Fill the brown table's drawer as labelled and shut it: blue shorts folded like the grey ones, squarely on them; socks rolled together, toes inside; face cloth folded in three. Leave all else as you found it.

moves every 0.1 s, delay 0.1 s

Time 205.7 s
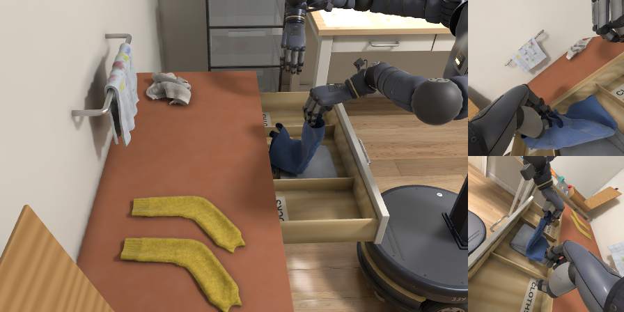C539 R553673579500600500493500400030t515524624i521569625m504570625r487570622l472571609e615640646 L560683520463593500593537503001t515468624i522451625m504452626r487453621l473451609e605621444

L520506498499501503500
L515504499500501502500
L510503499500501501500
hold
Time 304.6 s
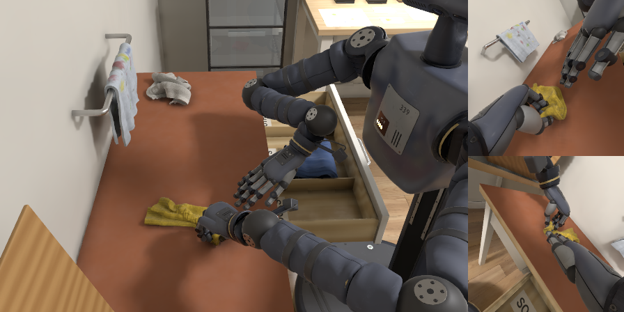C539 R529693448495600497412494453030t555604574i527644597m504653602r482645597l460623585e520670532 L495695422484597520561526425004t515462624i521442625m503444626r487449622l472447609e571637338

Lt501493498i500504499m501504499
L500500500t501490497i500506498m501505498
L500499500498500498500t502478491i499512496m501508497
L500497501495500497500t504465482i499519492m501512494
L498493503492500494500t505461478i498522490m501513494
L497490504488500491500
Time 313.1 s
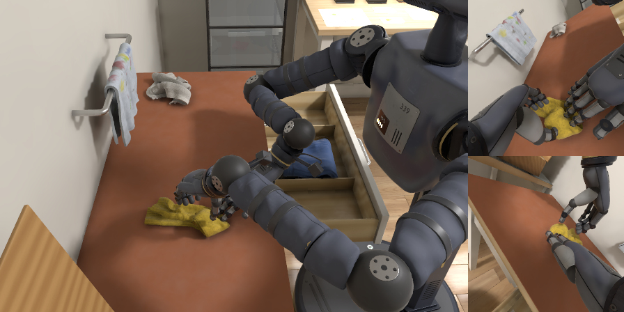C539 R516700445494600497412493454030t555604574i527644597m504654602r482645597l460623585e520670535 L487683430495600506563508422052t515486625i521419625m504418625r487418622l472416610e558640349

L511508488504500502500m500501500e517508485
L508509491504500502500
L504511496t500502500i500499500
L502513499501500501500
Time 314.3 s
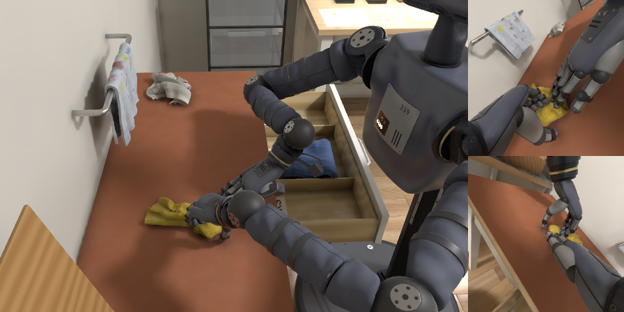C539 R516700445494600497412493454030t555604574i527644597m504654602r482645597l460623585e521669535 L491694426490599512562515423052t515487624i521420625m504420625r487419622l472417610e565647345

R506486509
R508484512
R508486514
R509489515
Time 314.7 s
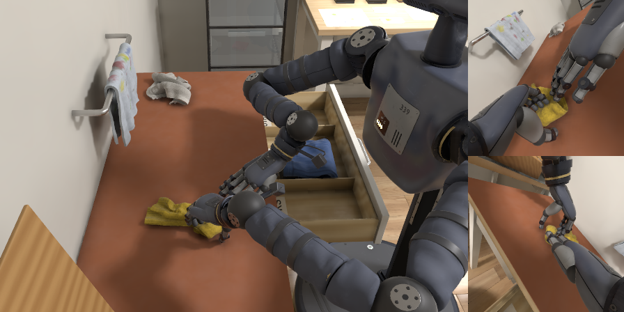C539 R518696448494600497412493453030t555604574i527644597m504654602r482645597l460623585e520668538 L491694426490599512562515423052t515487624i521420625m504420625r487419622l472417610e565647345

R510491516
R510493517
R507496514
R504499508
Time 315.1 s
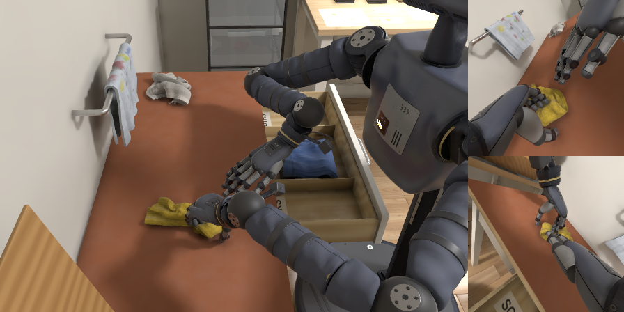C539 R523691456494600497412493453030t555604574i527644597m504654602r482645597l460623585e522666544 L491694426490599512562515423052t515487624i521420625m504420625r487419622l472417610e565647345

hold
hold
hold
L500501501t500495500i500505500m500505500r500505500l500503500
L499501502
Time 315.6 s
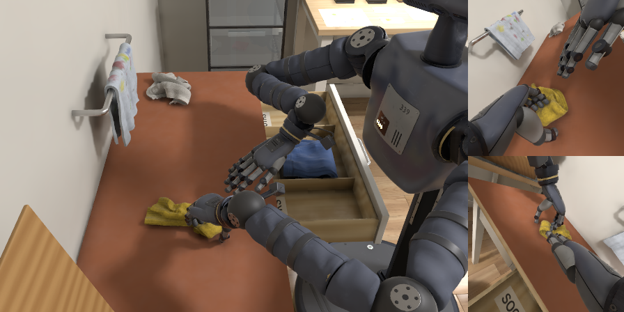C539 R523691458494600497412493453030t555604574i527644597m504654602r482645597l460623585e522666545 L491694426490599512562515423052t515487624i521420625m504420625r487419622l472417610e565647345

L499501502t500495500i500505500m500505500r500505500l500503499
L499501502501500500500t500496500i500505500m500505500r500505500l500503499
L499501501501500501500t500496500i500505500m500505500r500505500l500504500
L499501501501500502500t500496500i500505500m500505500r500505500l500506500
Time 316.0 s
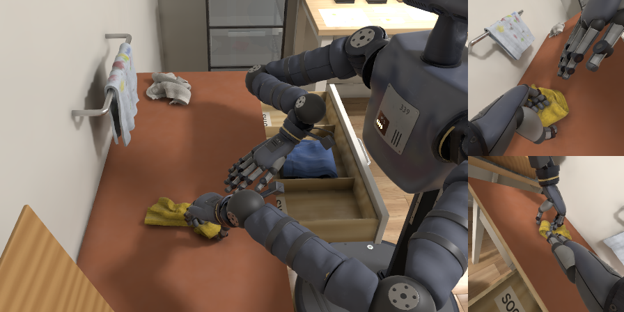C539 R523691458494600497412493453030t555604574i527644597m504654602r482645597l460623585e522666545 L490694427490599513562516423042t515481624i521425625m504425625r487425622l472421609e565648345

L499501502502500501500t500496500i500505500m500505500r500505500l500506500
L498501502502500501500t500496500i500505500m500505500r500505500l500505500
L498501502502500501500t500496500i500505500m500505500r500505500l500505500
L499501501502500501500t500496500i500505500m500505500r500506500l500505500
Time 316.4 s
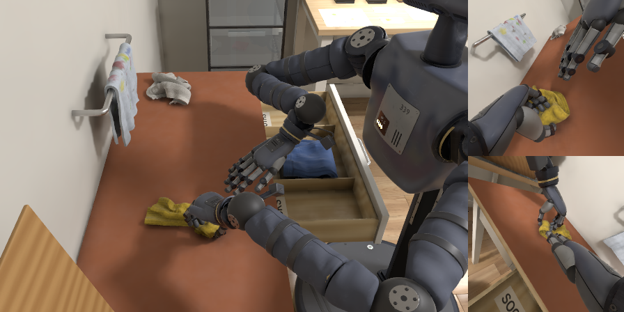C539 R523691457494600497412493453030t555604574i527644597m504654602r482645597l460623585e522666545 L489694428488598516562520424031t515476625i521431626m504431625r487432622l472428609e565649345

L499501501501500501500t500495500i500506500m500505500r500506500l500505500
L499501502501500502500t500495500i500506500m500505500r500506500l501505500
L498502502502500502500t500495500i500506500m500505500r500506500l501505500
L498502501502500501500t500495500i500507500m500505500r500506500l500505500
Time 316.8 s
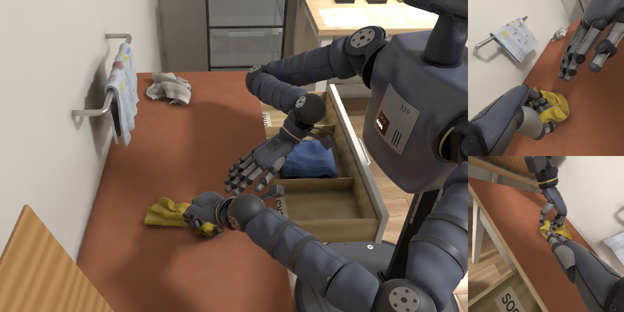C539 R523691457494600497412493453030t555604574i527644597m504654602r482645597l460623585e522666545 L489694429486597517561523424021t515472625i521435626m504436625r487438622l472434609e566650345

L499502501502500501500t500495500i500507500m500505500l500505500
L499502502t499494500m500505500l500505500
L499503501501500501500t499494500m500505500
L498503501502500501500t500490497i500508497m500503499r500505500l500507500
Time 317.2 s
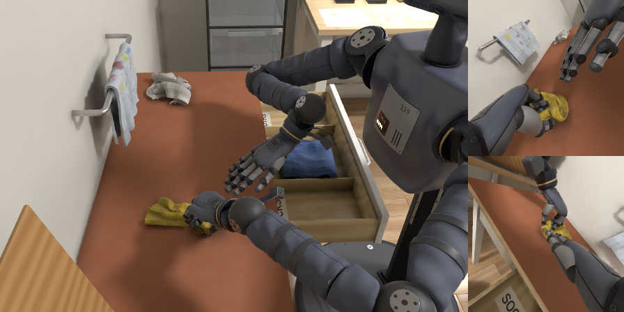C539 R523691457494600497412493453030t555604574i527644597m504654602r482645597l460623585e522666545 L488694430483596520561526425011t515468625i521441626m504441626r487444622l472440609e566651345

L498503501502500501500t502476490i499516494m501507497r500506500l500507500
L498504502502500501500t503470487i499519493m501509496r500506500l500506500
R499500500 Lt502476491i499515495m501507498
L500503501501500501500t502479492
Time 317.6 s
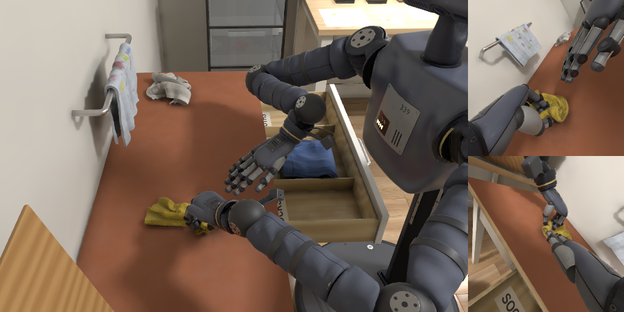C539 R523691457494600497412493453030t555604574i527644597m504654602r482645597l460623585e522666545 L487695430481595524560530426005t515464624i522444626m504443625r487449622l472448609e567652345

Lt501481493i498512495m500505498
Lt501485495i498511496r500501499l500501500
Lt501489496i499509497m500503498
Lt500491498i499508498m500503499
Lt500493498i500507498m500502499r500501500
Lt500494499i499506499m500502500
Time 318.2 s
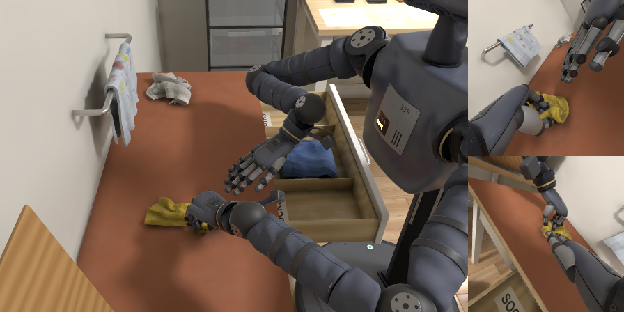C539 R523691457494600497412493453030t555604574i527644597m504654602r482645597l460623585e522666545 L487694431480595524560531426006t515465625i521445626m504443625r487450622l472449609e567653345

hold
Lt500494499
Li500505498r500502500l500501500
hold
hold
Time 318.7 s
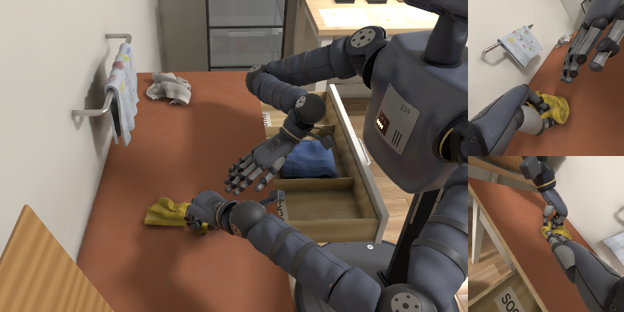C539 R523691457494600497412493453030t555604574i527644597m504654602r482645597l460623585e522666545 L487694431480595524560531426007t515466625i521446627m504444626r487451622l472449609e567653345

Lt500494499
hold
hold
hold
Ll500501500
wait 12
R498500502500499500500 L499503500499499499500t500491497i499506498m500503499
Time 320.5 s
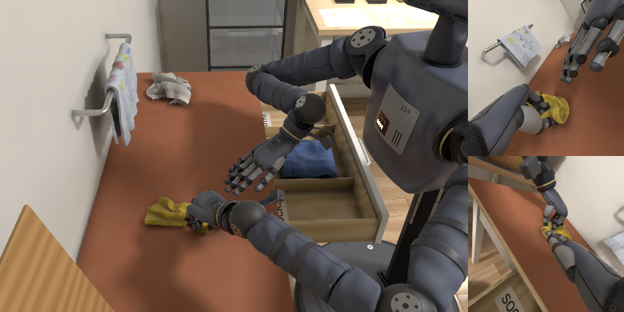C539 R523691457494600497412493453030t555604574i527644597m504654602r482645597l460623585e522666545 L487694431480595524560531426007t515466626i521445626m504444626r487452622l472451609e567653345

R496500504500498500500 Lt502479493i499513496m500506498
R492499507500496500500e502489518 L500502501499498499500t504465484i498520491m501510495
R489499510500494500500 L500500501498497498500t506456476i497526487m501513494
R488499513499493500500 L500499501498496498500t506456475i497526487
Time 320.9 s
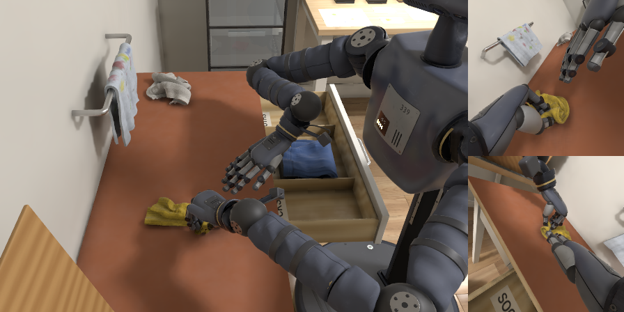C539 R520691460494600497415493448030t555604574i527644597m504654602r482645597l460623585e523662552 L487694431481596522563529428004t515464625i522446626m505445625r487452622l472451609e566652345

R488499513499493500500 L500499501498496498500e496494501
R489499513500493500500 L501498501498497498500
R488499513500493500500 L500497501498497498500t506458476
R488499513500493500500 L500497501498496498500
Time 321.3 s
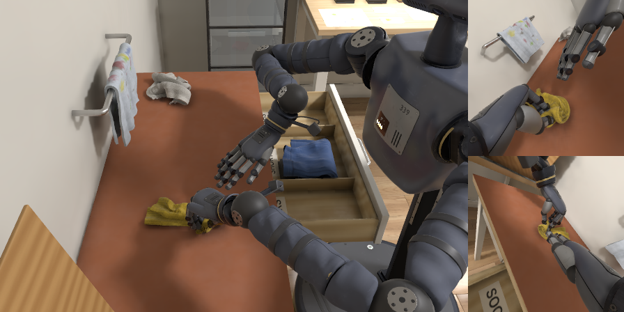C539 R515690466494600496421493439030t555604574i527644597m504654602r482645597l460623585e528656563 L487693431483597518567525430003t515463625i521445627m504445626r487452622l472451609e565650346

R489499514500493500500 L501496501498496499500
R489498514500494500500 L501496501498497499500
R489498513500493500500 L501496501498496498500
R489499513500492500500 L502496501498495497500
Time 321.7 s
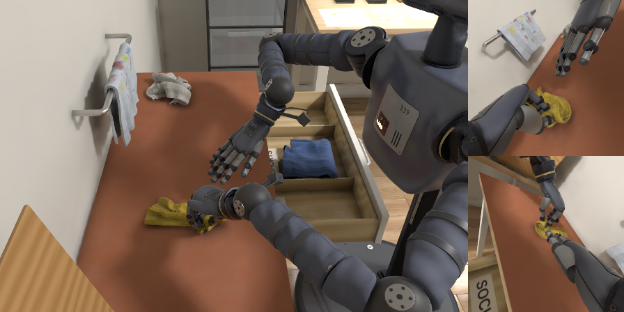C539 R510690472495600495428493431030t555604574i527644597m504654602r482645597l460623585e534650572 L488692431485598515572521434003t515463625i521445627m504445626r487452622l472451609e564649346

R489499515500491500500 L502496502498493497500
R489499516500490500500 L504496503498491497500
R488498517499489500500 L506496503497489497500
R488498517499488500500 L508496504497488496500
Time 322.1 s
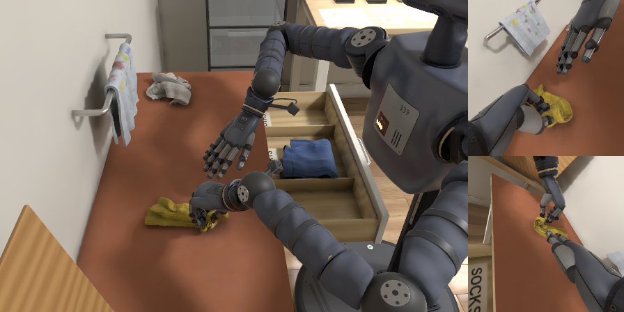C539 R505689478496600494440493421030t555604574i527644597m504654602r482645597l460623585e540644579 L490690432488599510581516443003t515463625i521445627m504445626r487452622l472451609e562649348

R488498517500487500500 L509496505497487496500
R489499516500487500500 L509496505497487496500
R491499514500488500500 L509497505498488496500
R493499510500488500500 L509497504498488496500
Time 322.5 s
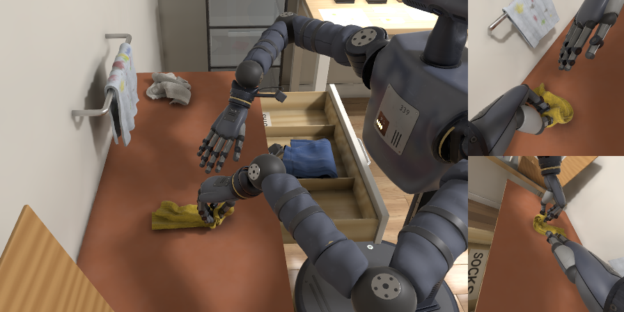C539 R501689484497600493454493412030t555604574i527644597m504654602r482645597l460623585e544641582 L493689434492600505590510457003t514463624i521445627m504445626r487452622l472451609e560649350

R495499505500488500500 L509498505497487494500
R496500503500489500500 L508498505497486492500
R497501502500489500500 L508498505497487490500
R498500502500490500500 L507498504497487490500
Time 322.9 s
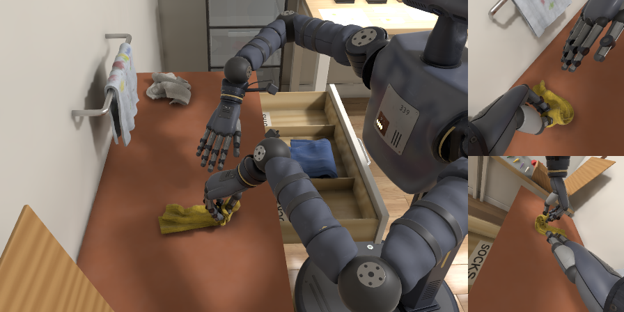C539 R498689487498600493472492404030t555604574i527644597m504654602r482645597l460623585e544640582 L498688436503600500598497478003t513463624i521446627m504444626r487452622l472451609e554648357

R498500501500491500500 L506499504497487491500e488493514
R499500500500493500500 L505499503498491493500
R499500500500495500500 L503500502499494495500
hold
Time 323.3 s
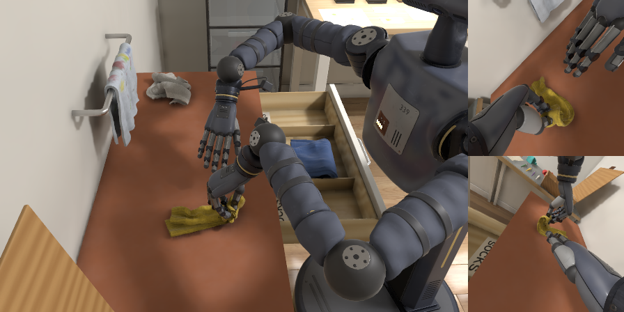C539 R498688487499600492482492402030t555604574i527644597m504654602r482645597l460623585e543641582 L500687437513599498599487492002t513463624i521446626m504444626r487452622l472451609e550646361

hold
hold
L500499500500499497500
L498498500500498494500
